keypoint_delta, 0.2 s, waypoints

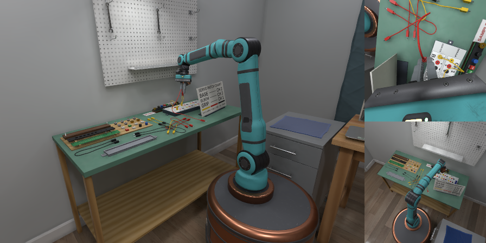R -2 322 1529, -7 97 -22, -96 0 29, 10. Base. Camera 1252, -1 34 94, 100 2 0

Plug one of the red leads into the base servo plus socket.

R503528545469492475481492482 B500500500
